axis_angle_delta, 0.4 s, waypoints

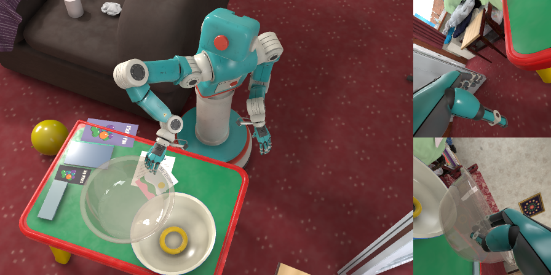R 333 -366 641, 26 -42 -87, 64 -60 48, 0, tips 11 24 81, 15 34 83, 3 31 81, -7 29 80, -17 31 72. L 305 45 496, 0 0 -100, -100 0 0, 63, tips 10 8 81, 14 -69 82, 3 -70 83, -8 -70 80, -19 -69 68. Camera 939 -472 1838, -47 22 -85, 39 92 2

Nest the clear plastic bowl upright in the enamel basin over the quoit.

right position: 5.2 4.9 -0.4; rotation: -0.02 0.00 1.00 16.8; thumb: -0.2 2.3 -1.3; index: -0.2 -1.2 -0.6; middle: 0.0 -0.4 -0.2; ring: 0.0 -0.2 -0.2; little: -0.1 -0.2 -0.1
left position: 0.0 0.0 0.0; rotation: -0.75 -0.66 -0.02 0.1
